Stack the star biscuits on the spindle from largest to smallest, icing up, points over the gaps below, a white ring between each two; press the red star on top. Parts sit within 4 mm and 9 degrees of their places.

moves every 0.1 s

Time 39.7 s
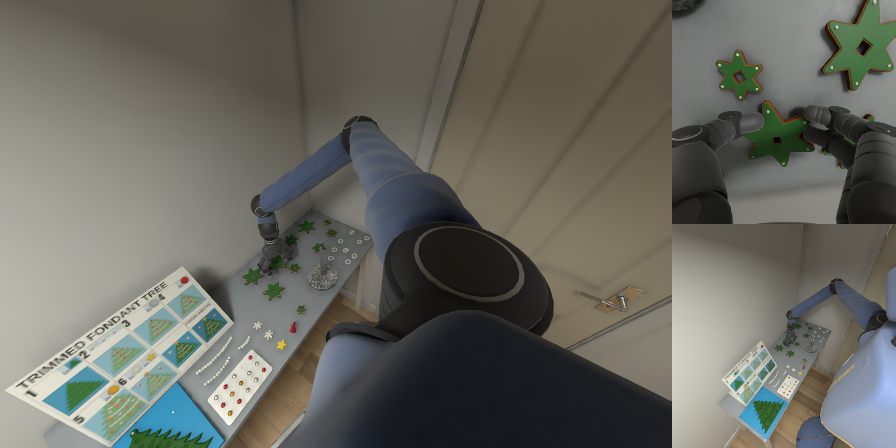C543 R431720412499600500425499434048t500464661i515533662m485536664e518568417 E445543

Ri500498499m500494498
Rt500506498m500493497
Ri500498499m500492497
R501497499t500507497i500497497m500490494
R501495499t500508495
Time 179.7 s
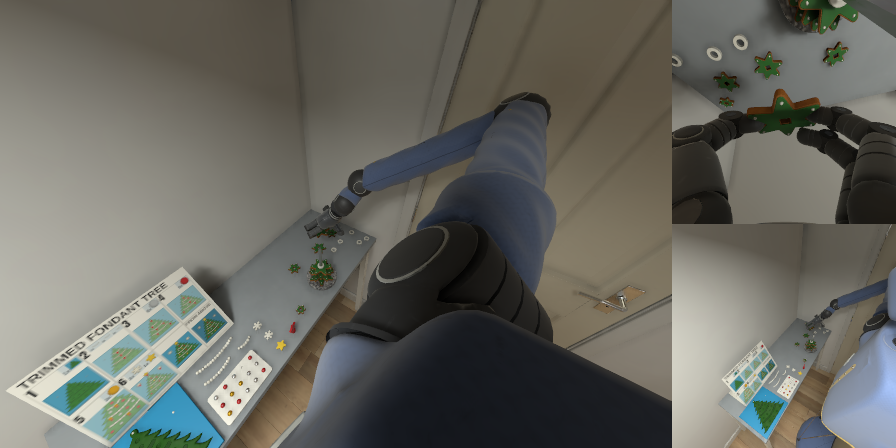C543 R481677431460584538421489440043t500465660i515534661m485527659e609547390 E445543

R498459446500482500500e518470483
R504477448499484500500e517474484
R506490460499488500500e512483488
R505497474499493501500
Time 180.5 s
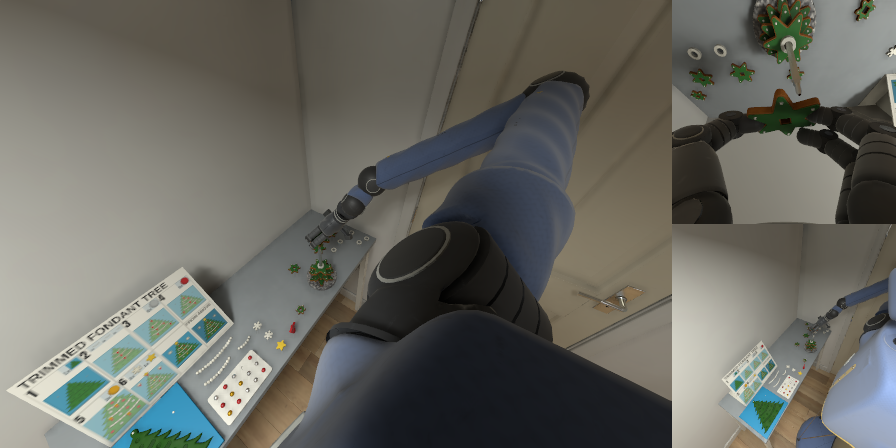C543 R481666408452584526438489422043t500465660i515534661m485527659e616536383 E445543

hold
hold
R499501492498500500500
R498504486497500500500
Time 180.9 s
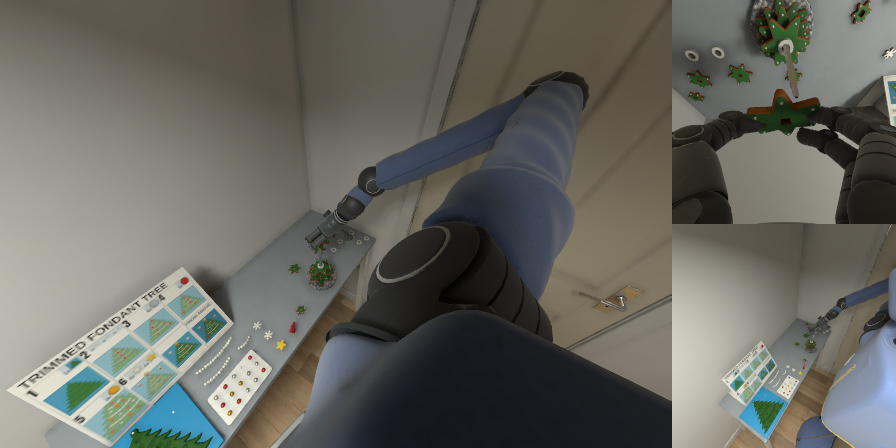C543 R481667407452584525439488422043t500465660i515534661m485527659e616536383 E445543

R498507485497500500500
R499510487498500500500
R499514492
R499516496
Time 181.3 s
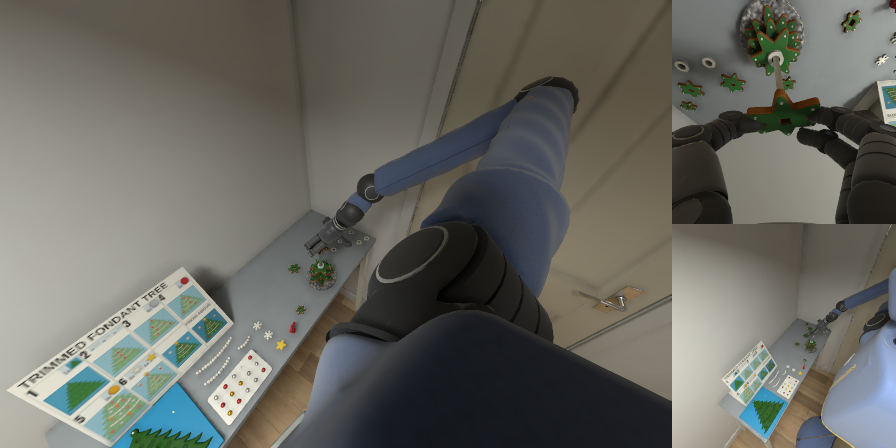C543 R480672403452585523439486422043t500465660i515534661m485527659e614539385 E445543

R500517499
R501517499
R500518499
R500521498
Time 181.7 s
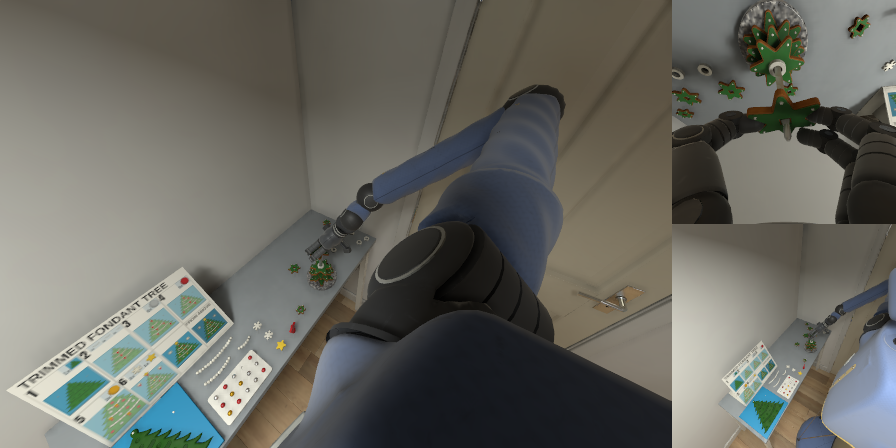C543 R480681403452585522439486422043t500465660i515534661m485527659e612543388 E445543

R500530498
R500537499
R501536499
R500528499
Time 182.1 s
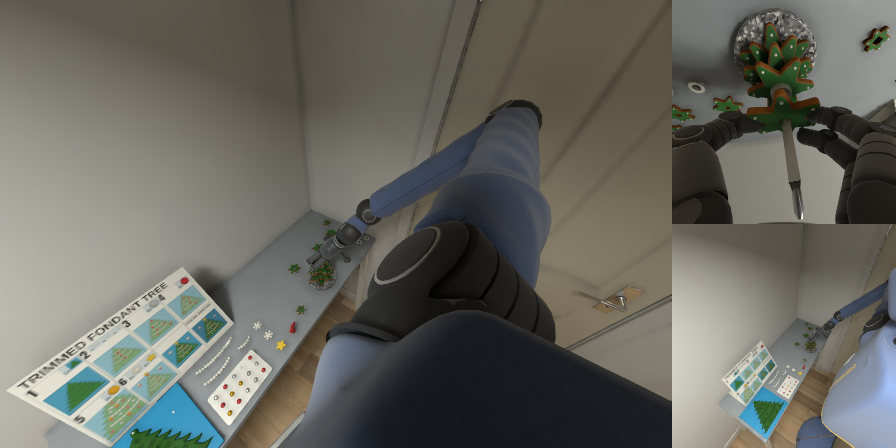C543 R480696403452585522439486422043t500465660i515534661m485527659e607551392 E445543

R500518498
R500511498
R500504498
hold
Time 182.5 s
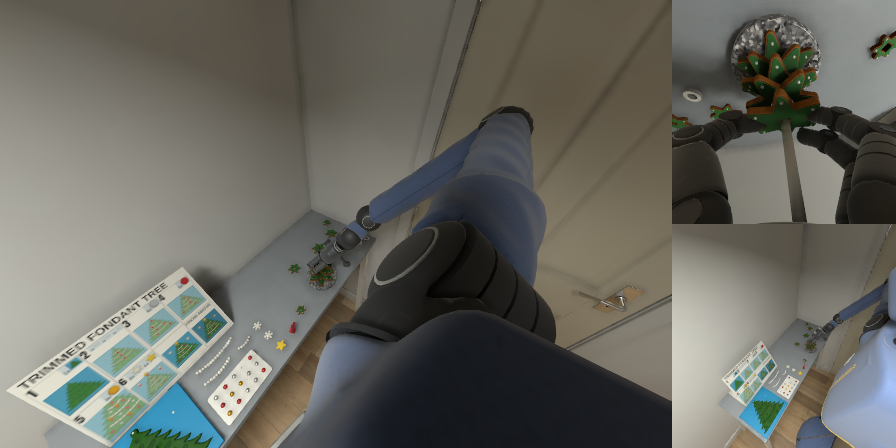C543 R480700403452585523439486422043t500465660i515534661m485527659e606555393 E445543

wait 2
Rt500502500i500496499
Rt500499500i500499500
Rt500498502i500501502m500502500
Rt500498504i500503505m500503500
Rt500497506i500503506m500504500
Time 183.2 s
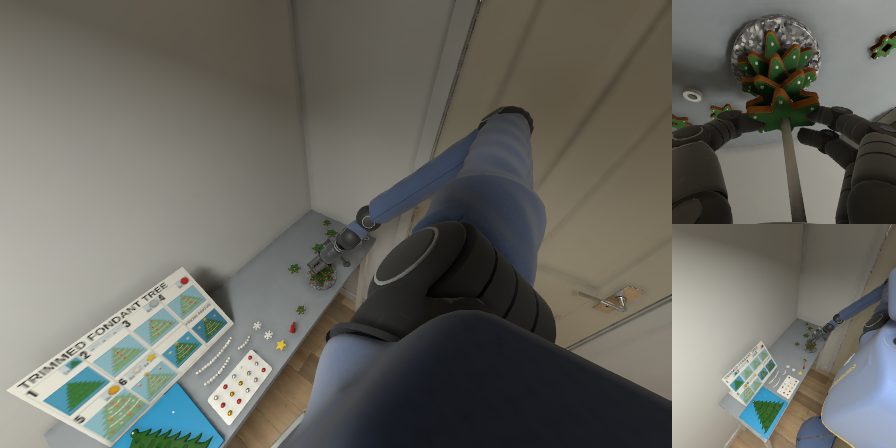C543 R481700403452585523439486422047t500463662i515536663m485528659e606555393 E445543

Ri500503505
Rt500497503
Rt500497502i500501502
Rt500500499i500500501
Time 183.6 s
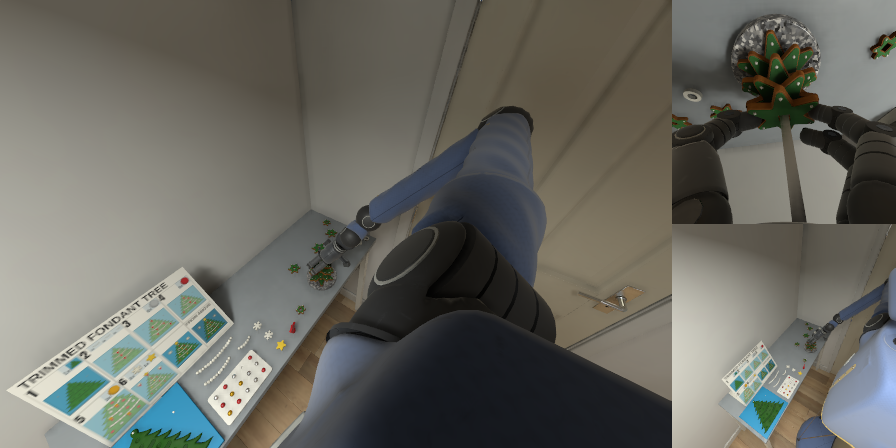C543 R480700403452585523439486422053t500460667i515539668m485531659e606555393 E445543

Rt500500498
R500499499t500503495
R500497499
R500493498
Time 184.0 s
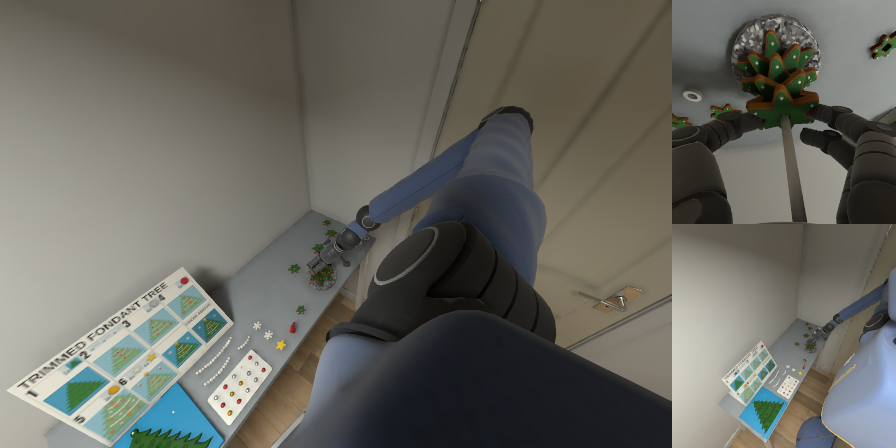C543 R481700403452585523439486422051t500462663i515539668m485531659e606555393 E445543

R500488498i500499499
R500485498
R500485499
R498485500499501500500t500500501i500499497m500505506
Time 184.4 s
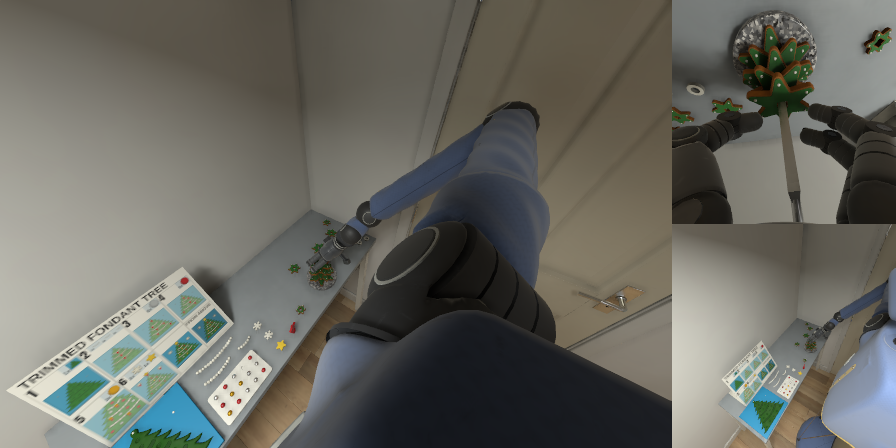C543 R480695403452585523439486422050t500463662i515538668m485531659e607552392 E445543

R494484502499501499500m500506506
R483482510499502497500t500498502
R471480522498504494500
R469480534498506492500m500501501
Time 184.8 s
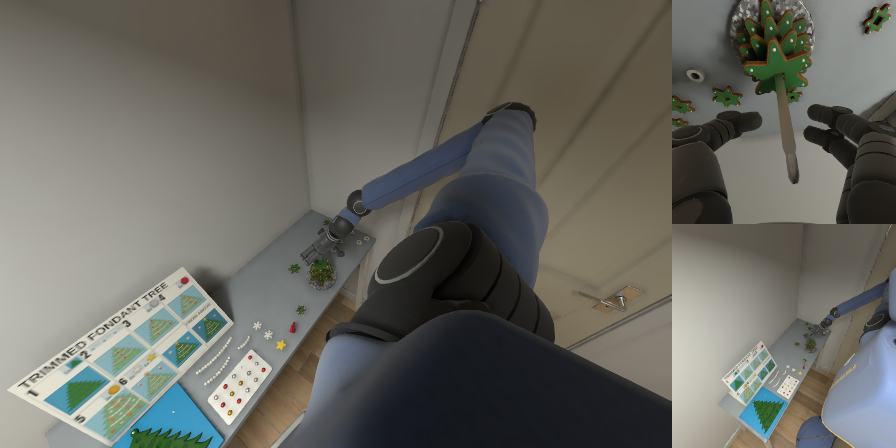C543 R473688408456587522435487425054t500461664i515538665m485537665e604555394 E445543

R480485543497507491500
R499496547497508490500
R522508548497509489500
R538520544496509490500
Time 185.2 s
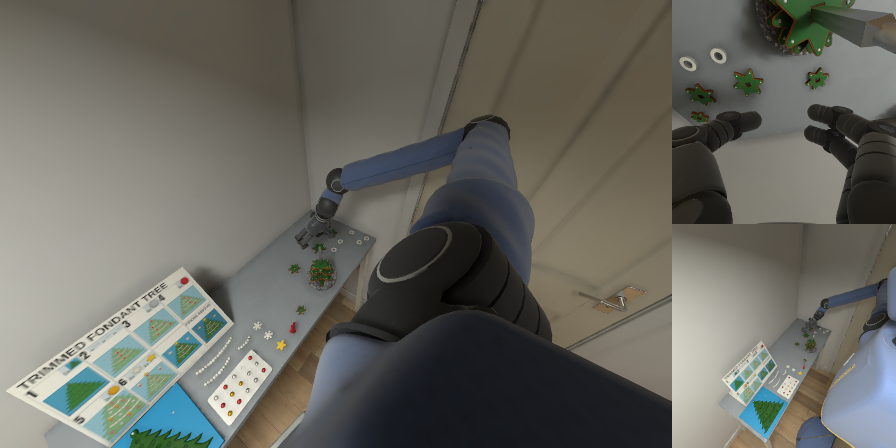C543 R474687427470593522426492433055t500461664i515538665m485538665e598562398 E445543

R547530537496508491500
R548537530497507491500
R542539522497506492500
R531535515498505494500
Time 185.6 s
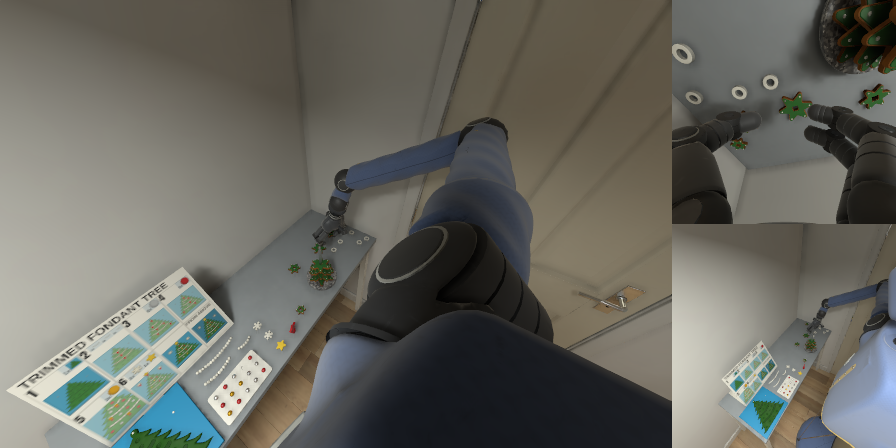C543 R491700440482597519420497441055t500461664i515538665m485538665e597564398 E445543

R517524507499503496500
R508513502
R503504499
hold
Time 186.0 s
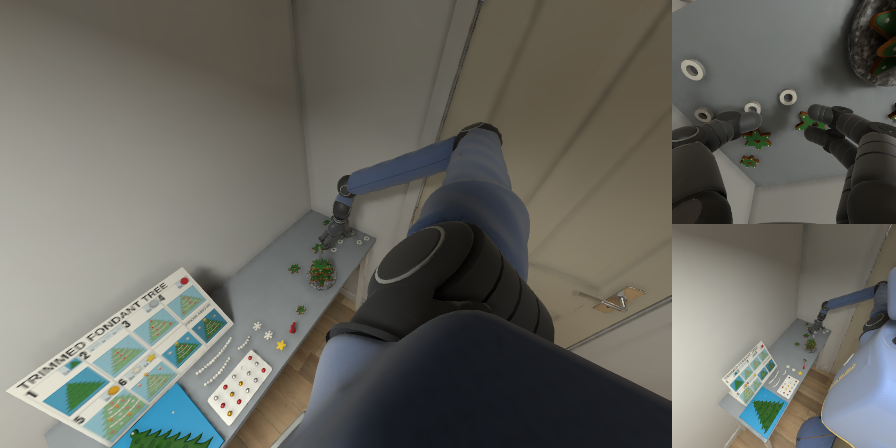C543 R498710443488598517417500444055t500461664i515538665m485538665e596567398 E445543

hold
hold
R499508498t500509495i500492495m500492495
R499517497t500502499i500499500m500499500
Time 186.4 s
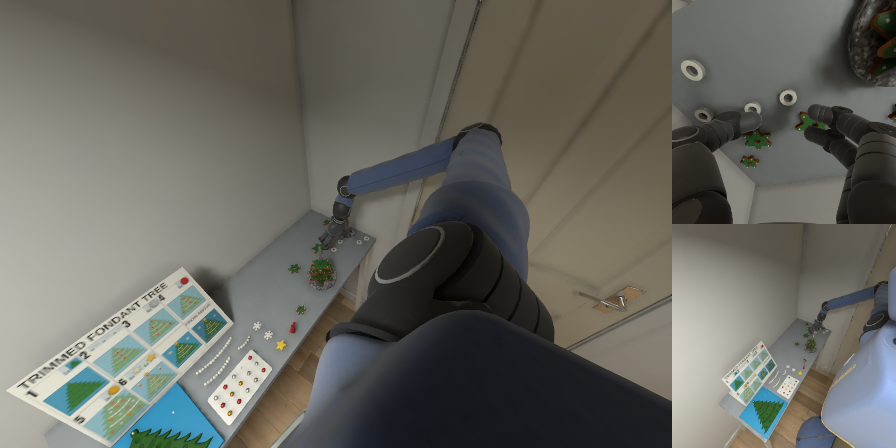C543 R498711443488598518417500444052t500462663i515536664m485536664e595568399 E445543

R499526496t500503499i500498500m500499500
R500530496t500503498i500498498m500498498e488517504
R500525497500500500500t500506497i500497496m500497496e489513504
R500516498t500501498
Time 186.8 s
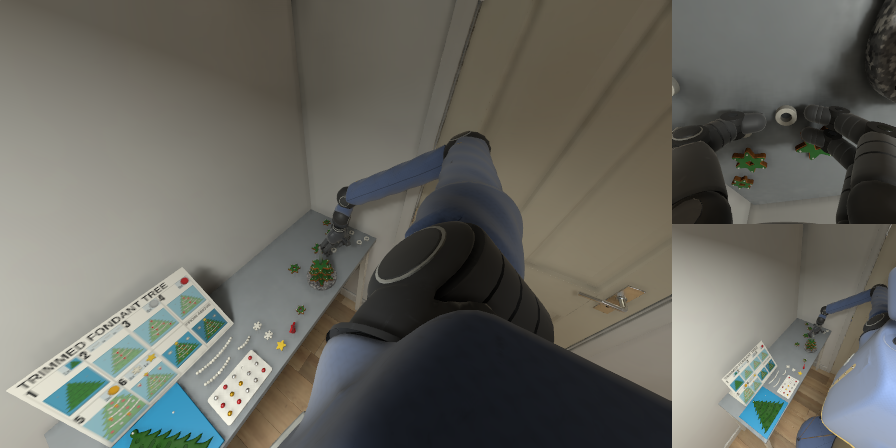C543 R497723442488598517417500444042t500468660i515532661m485532662e591573400 E445543

R501507498t500499499i500497499m500498499
Rt500502500i500500501m500499500
Rt500506499i500499501m500498499
Rt500508498i500498500m500496498
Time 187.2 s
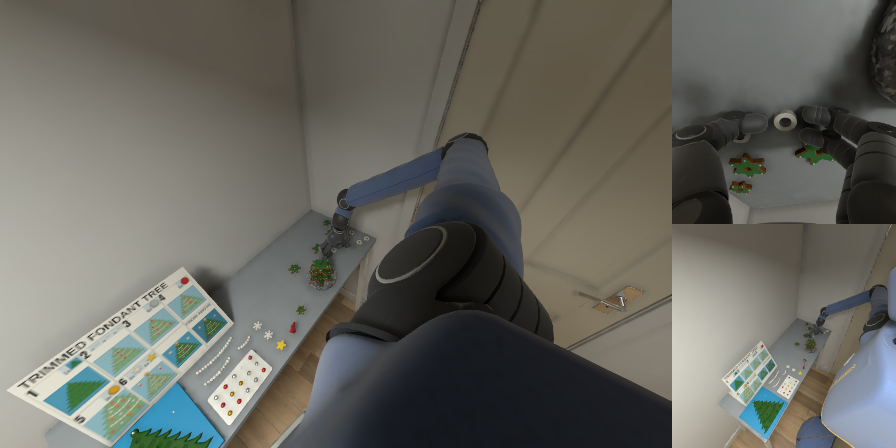C543 R498725442488598517417499444039t500469659i515530659m485531660e591574401 E445543

Rt500507497i500496500m500495498
Rt500505498i500498500m500498499
Rt500502500i500499501
hold
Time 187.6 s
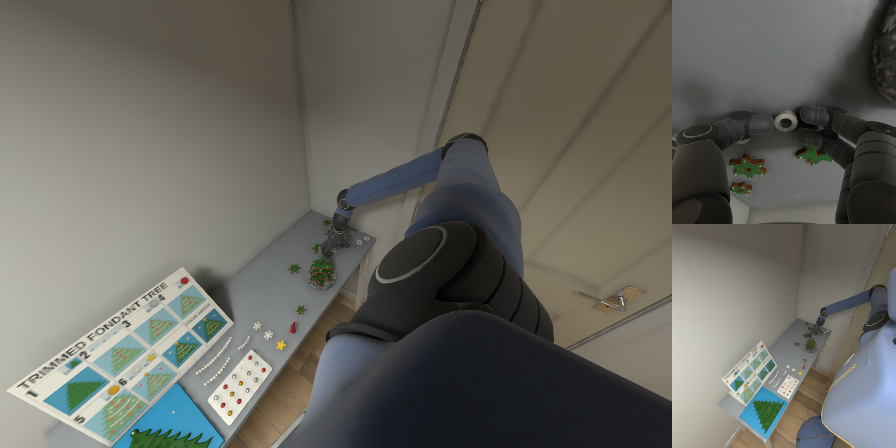C543 R498725442488598517417499444027t500478657i515528658m485527659e591574401 E445543

Rt500501500i500499501m500499500
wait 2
Rt500502500i500499501m500499500
Ri500499501m500499500
Rm500499500
Rt500501500i500498501m500499500
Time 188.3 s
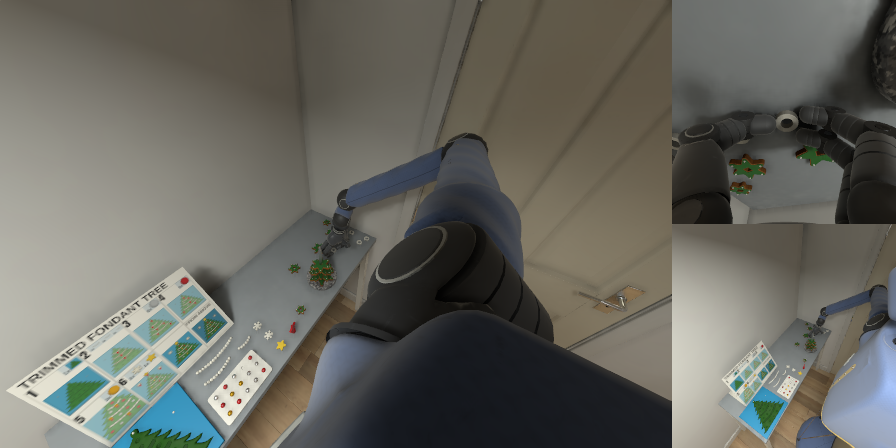C543 R498725442488598517417499444025t500479657i515527657m485526658e591574400 E445543

Rt500501500m500499500
Rm500499500
Rt500501500i500499501m500498500
hold
Rt500501499i500499501
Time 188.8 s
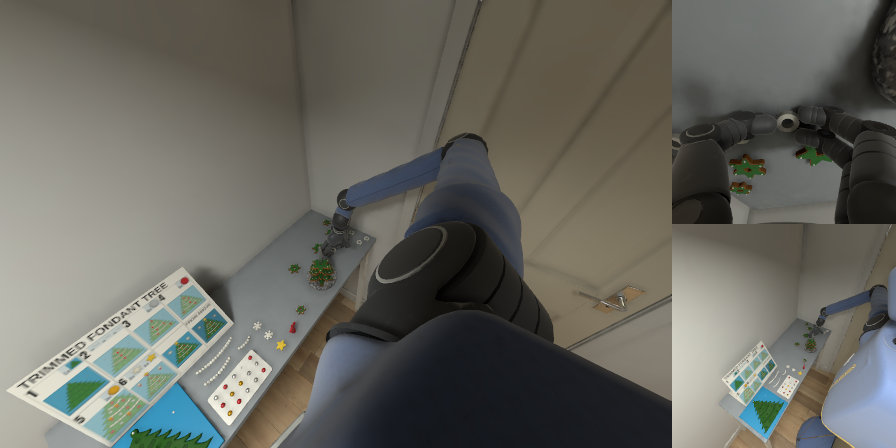C543 R498725442488598517417499444022t500480657i515525657m485524658e591574400 E445543

Rt500502499m500499500
Rt500502500i500499501
Rm500499500
Ri500499501
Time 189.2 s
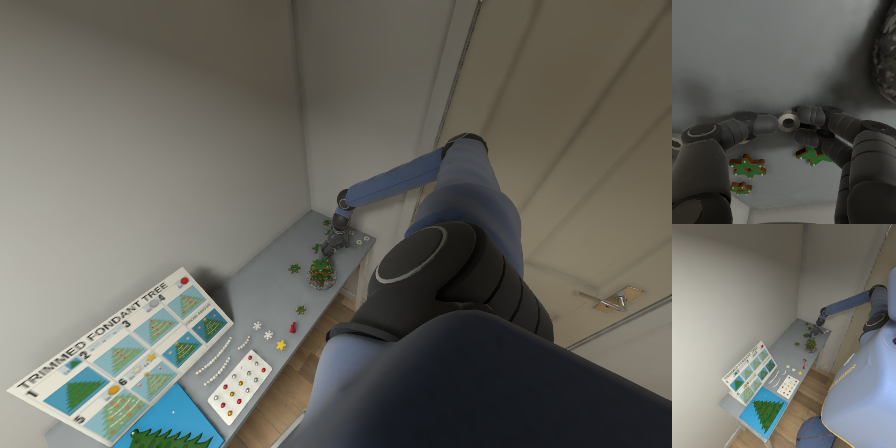C543 R498725442488598517417499444019t500482657i515524657m485523658e591574400 E445543

Rt500501500i500499501m500499500
Rm500498500
Ri500499501
hold
Ri500498501
Rt500502500
hold
Rm500498500
Rt500502499
R500498499
R500497499
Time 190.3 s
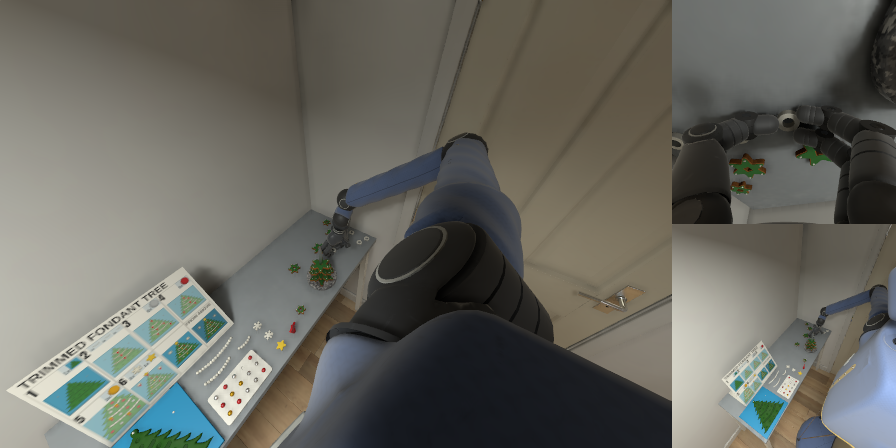C543 R498725442488598517417500444018t500483657i515523658m485522659e591574400 E445543

R500495499i500498500
R500492499t500501500i500499500
R499486498
R497479497
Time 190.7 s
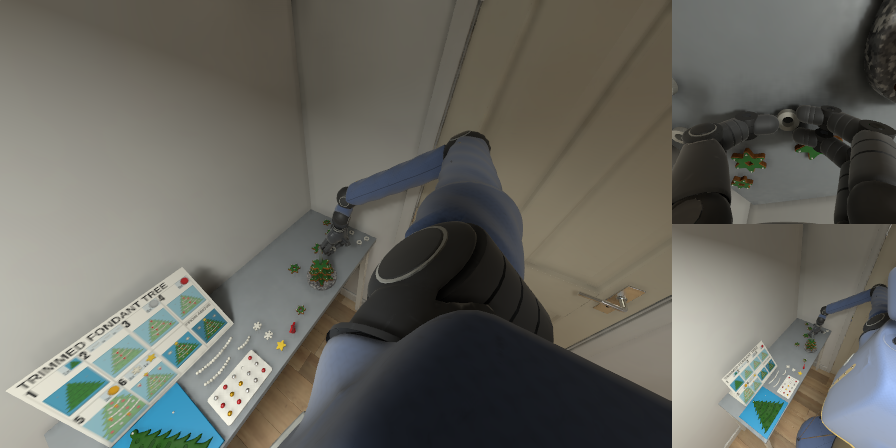C543 R497721441488598517417500444018t500483657i515523659m485522659e592573400 E445543

R491464494i500498500
R485449491
R481439486499500499500
R479434482t500502499i500498499
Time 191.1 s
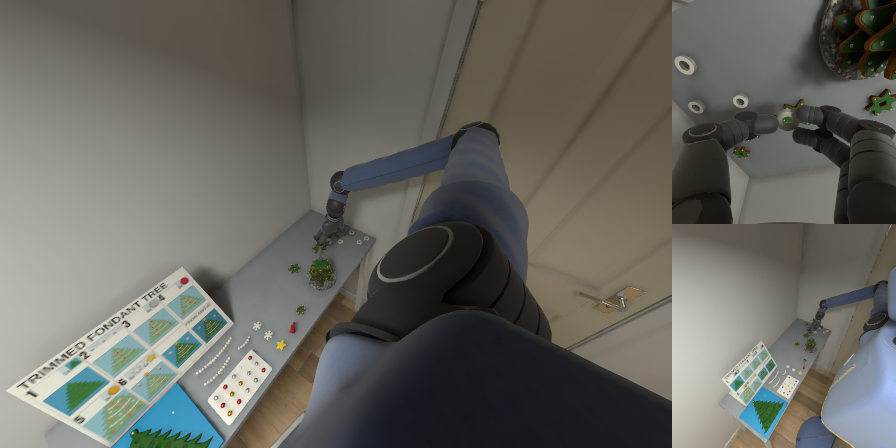C543 R491700437488598517417500444017t500482658i515523659m485522659e594567399 E445543

R478433477t500503499m500498499
R480435471499500499500i500497499
R484440462
R488447454499500498500m500497499
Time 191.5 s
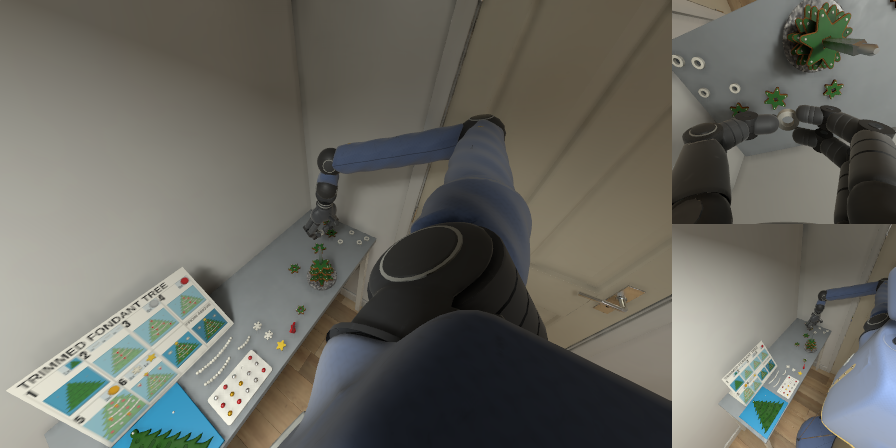C543 R483674424488598517417500444017t500483658i515523659m485522659e596562399 E445543

R494462447
R498476446
R500488457498500499500
R500494472
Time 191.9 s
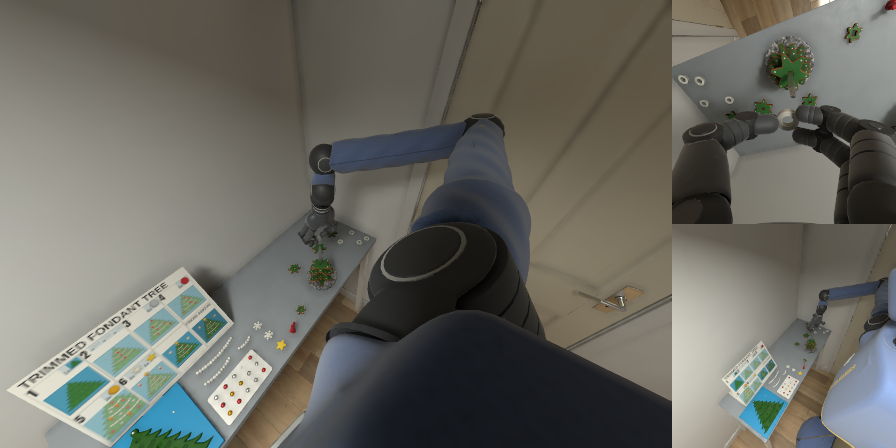C543 R482665406490598516417500444017t500482658i515522659m485522659e595561400 E445543

R500498486
R500498494m500498500
Rt500502499i500498499m500499500
hold
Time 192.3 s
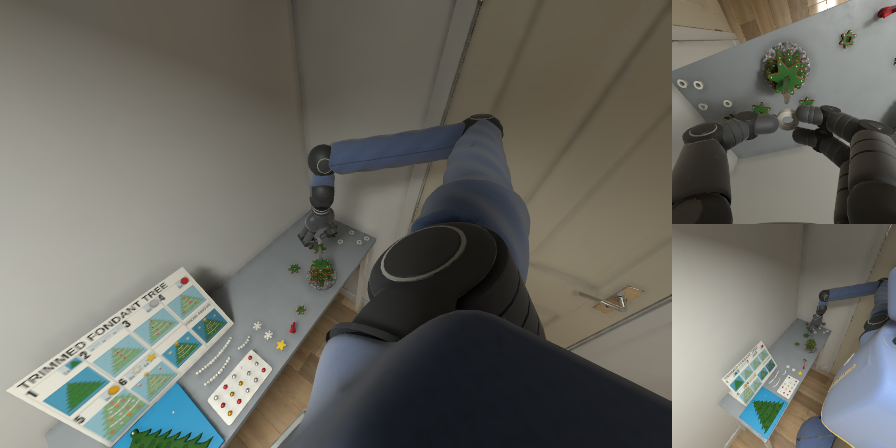C543 R482665403490598515417500444017t500483658i515522659m485522660e595562400 E445543

R501499497t500503499i500497499m500498499
R503502495t500505497i500496498m500496498
R505505493i500495498
R504510494
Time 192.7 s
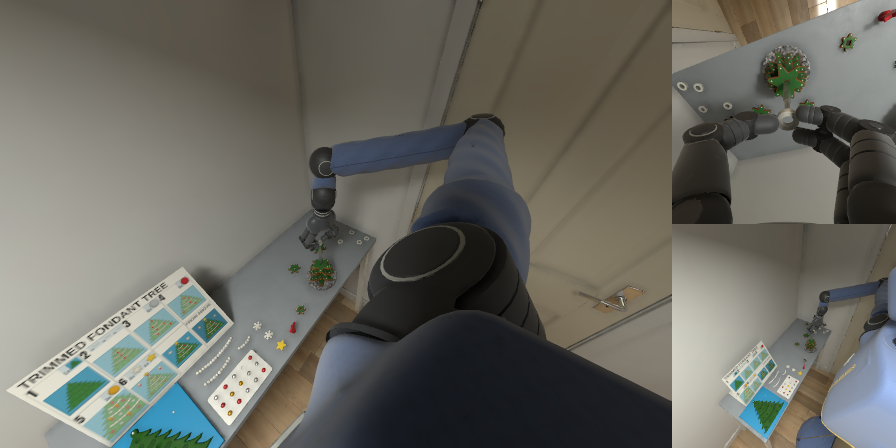C543 R483666402490598515417500444017t500483658i515522659m485522660e595561399 E445543

R502513496
R501516497
R500516498
R500516498
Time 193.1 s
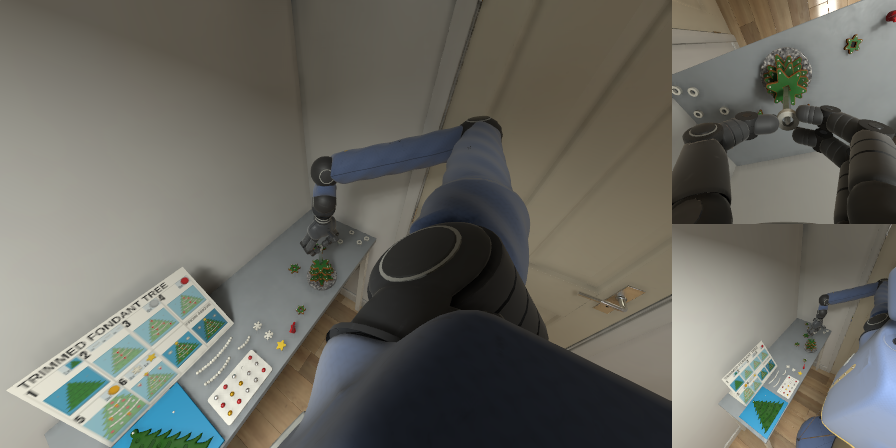C543 R483674402490598515417500444017t500483658i515522659m485522660e595563400 E445543

R500516498
R500518498503500502500
R500523498505500504500
R501530497507500505500
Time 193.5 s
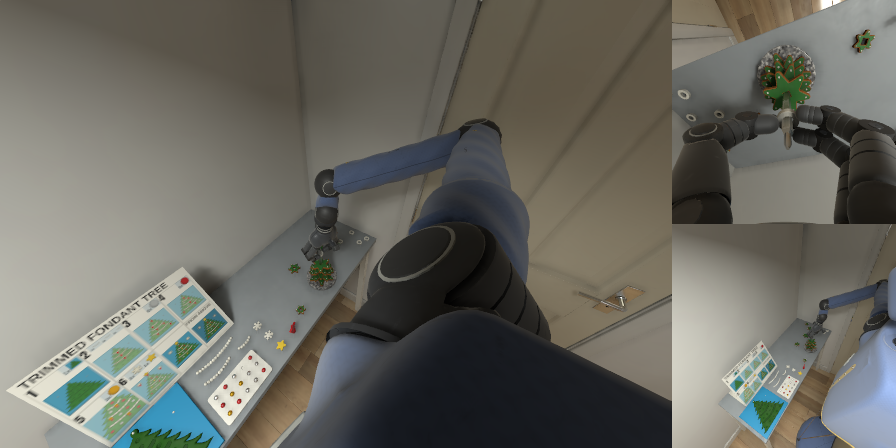C543 R483684402487597519417500444017t500483658i515522659m485522660e595565400 E445543

R501533497508500506500i500494497
R500530498506500505500i500495498
R500522498t500506497i500494497
R500515498501500501500t500507497m500495498
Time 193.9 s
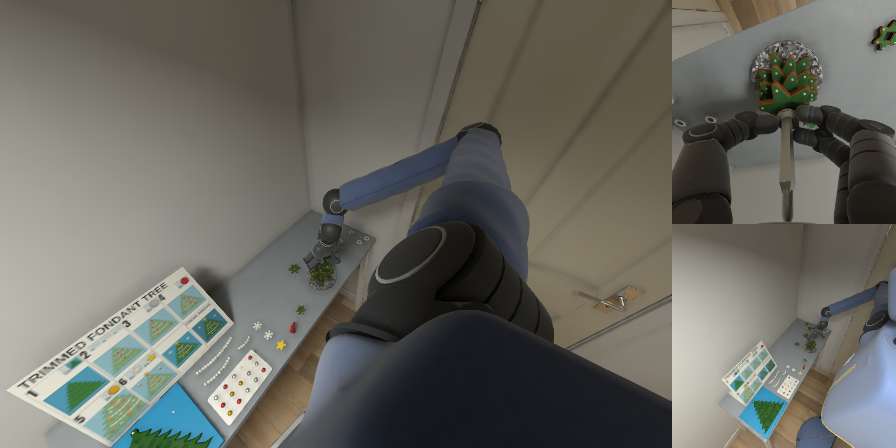C543 R483696402483595526417500444017t500483658i515522659m485522660e595567399 E445543

R500510498t500505498i500495498m500496499
R500505498
Rt500505497
Rt500506497i500494498m500495498
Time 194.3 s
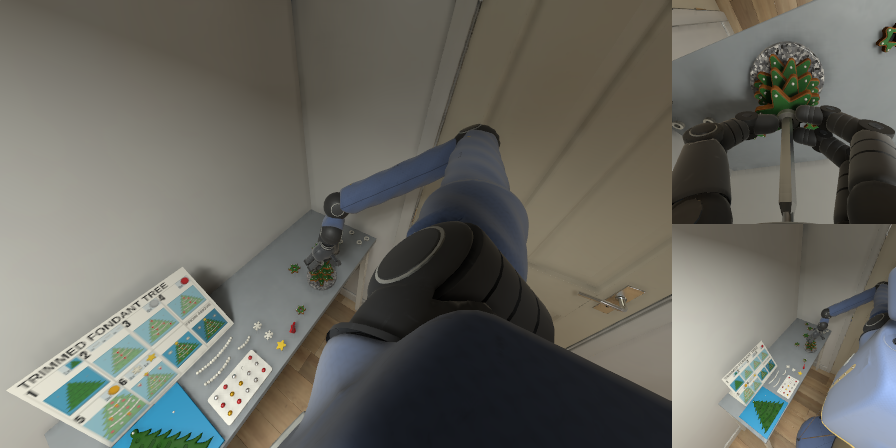C543 R483698401483595526417500444017t500483658i515522659m485521660e595568399 E445543

Rt500507496i500493497m500495497
Rt500504498i500496498m500497498
R500496498t500501499i500499499m500499499
R500493498t500499500i500501500m500501500
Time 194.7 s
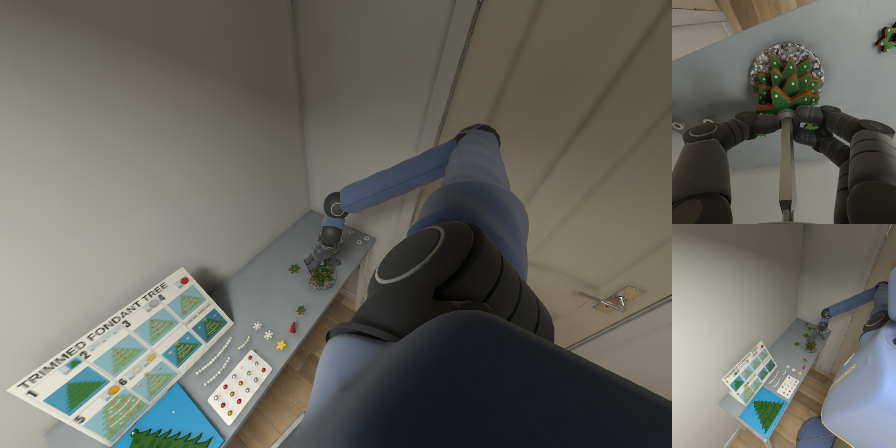C543 R484698401483595526417500444017t500483658i515522659m485521660e595568399 E445543

R500488498t500498500i500502500m500502500
R499484499t500496500i500504500m500504500
R496483501t500488500i500510500m500509500
R491485506498499499500t500482503i500515508m500514504
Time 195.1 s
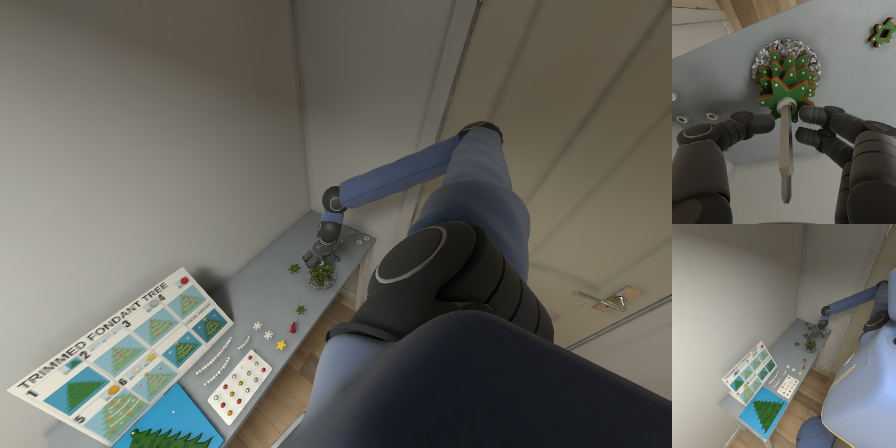C543 R482692402482595526417500444031t500475658i515529659m485527660e596566399 E445543

R481489517495498497500i500511505m500511503
R474493529494497495500i500505502e475517511
R480500540492496493500t500496501e475514512
R492507549491495493500i500500499
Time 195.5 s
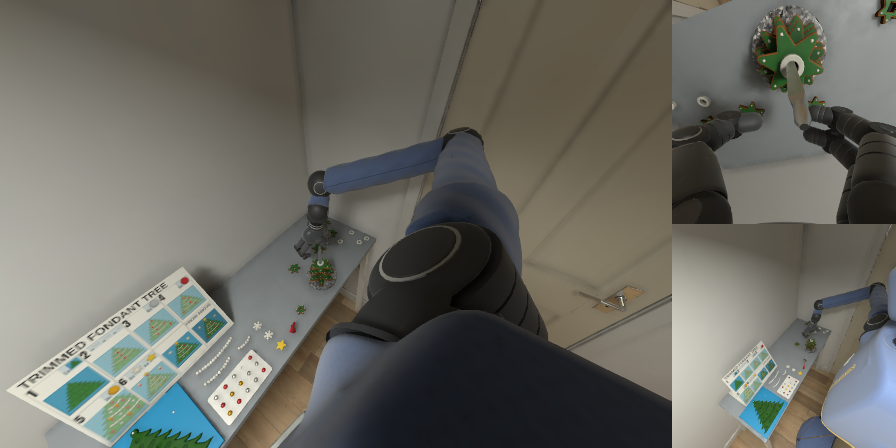C543 R475691416488598515421500439051t500463661i515536663m485536663e588571403 E445543

R504518554491495493500
R509527555492496493500
R507532548494497494500
R504532540496497495500
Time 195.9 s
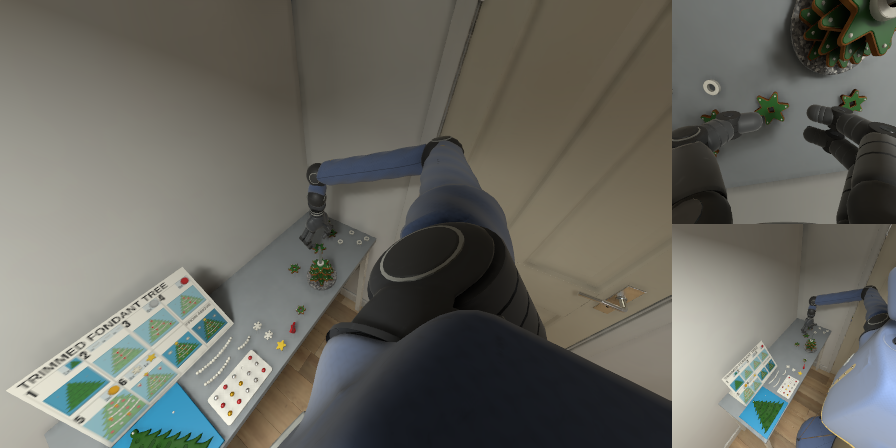C543 R478701436496600502424499435052t500462662i515536663m485536663e578579405 E445543

R502526525498498497500
R501517512499499498500
R501508502
hold
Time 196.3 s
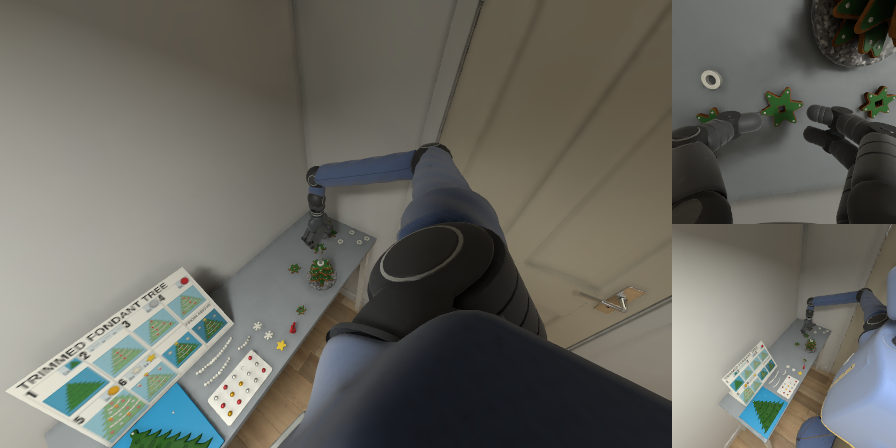C543 R479710443499600499425499434052t500462662i515536663m485536663e572584406 E445543

R500498498
hold
hold
R500499499
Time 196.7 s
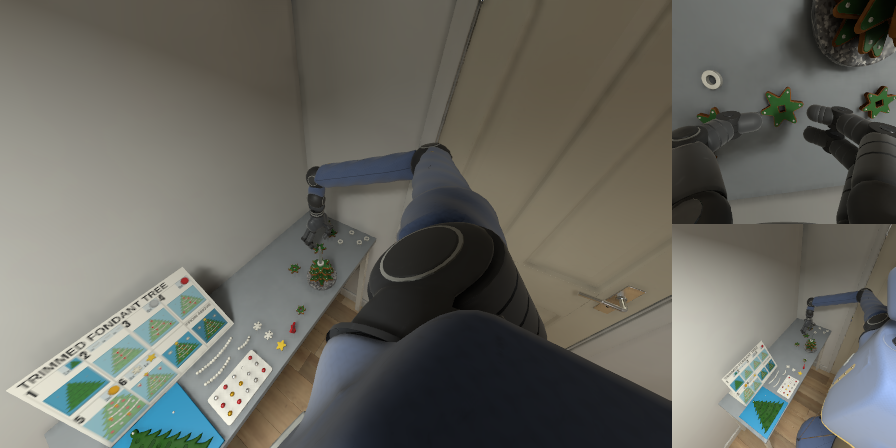C543 R478710443499600499425499434052t500462662i515536663m485536663e572584407 E445543

R500499499
R500499499
hold
hold
R501505498
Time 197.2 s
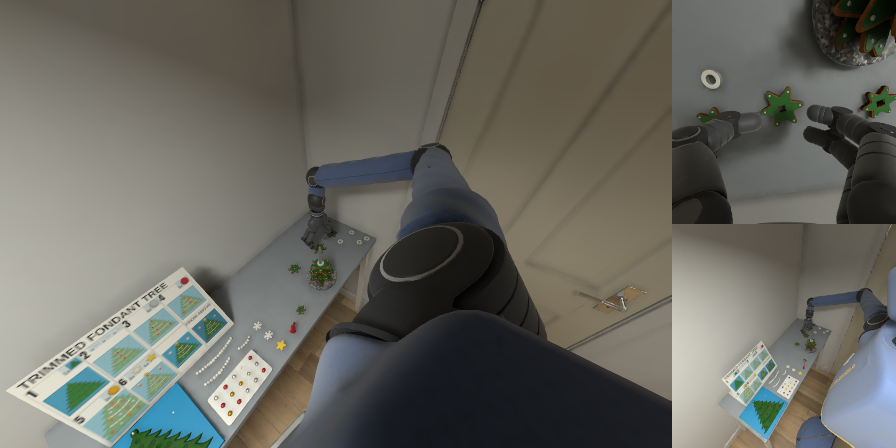C543 R478710443499600500425499434052t500462662i515536663m485536663e572584407 E445543

R501513498
R502522498
R502526498
R502522498501499500500
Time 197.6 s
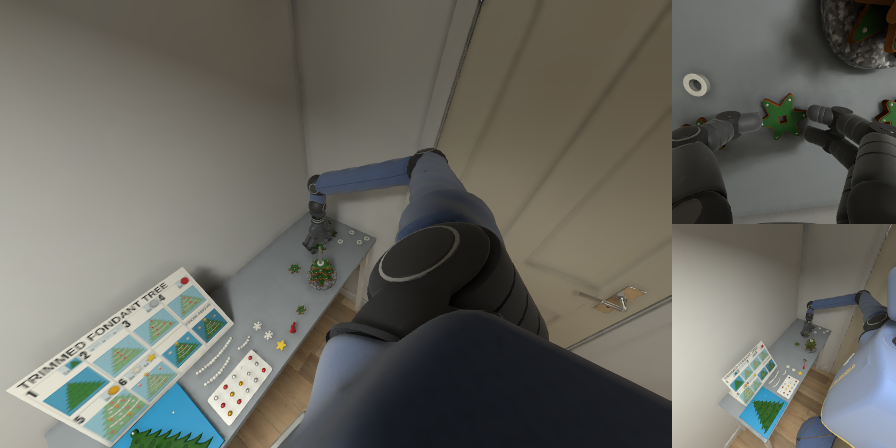C543 R479721443500600499425499433052t500462662i515536663m485536663e570588406 E445543

R501514499
R500506499
hold
hold
hold
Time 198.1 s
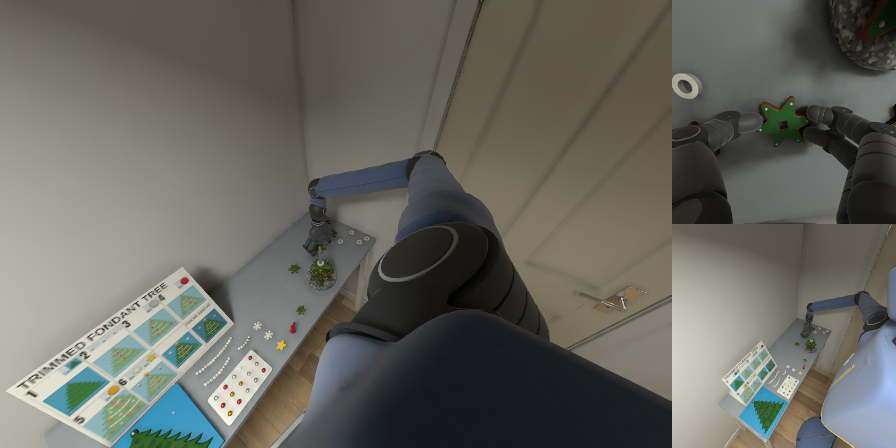C543 R479724443500600500426500433052t500462662i515536663m485536663e570590406 E445543

hold
hold
hold
R500497498
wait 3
R501502498
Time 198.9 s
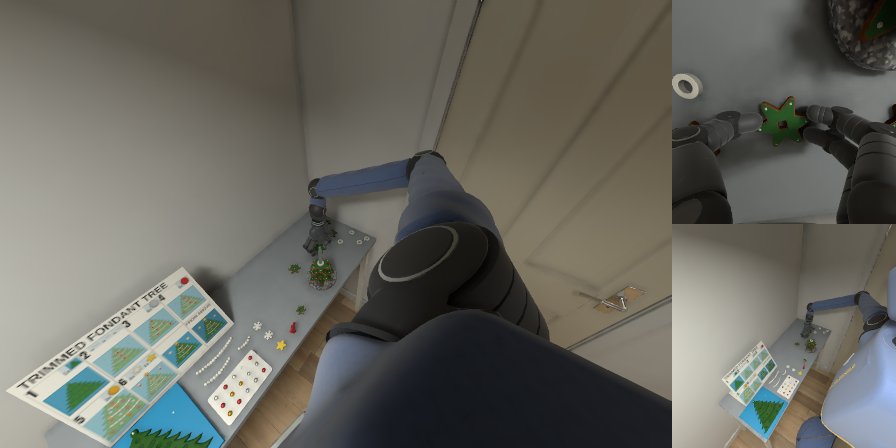C543 R479723443500600500426500433052t500462662i515536663m485536663e570590406 E445543

R501506498
hold
hold
Rt500505498i500496497m500496497
Rt500512498i500488497m500488497
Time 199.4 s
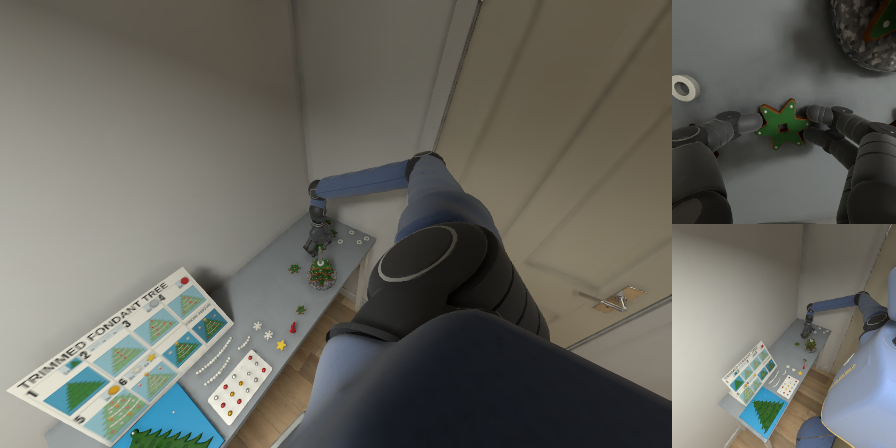C543 R479725443500600500426500433051t500463661i515536662m485536663e569590406 E445543

hold
Rt500497501i500489499m500502500
Rt500496500i500500499m500497498
Rt500499499m500495497
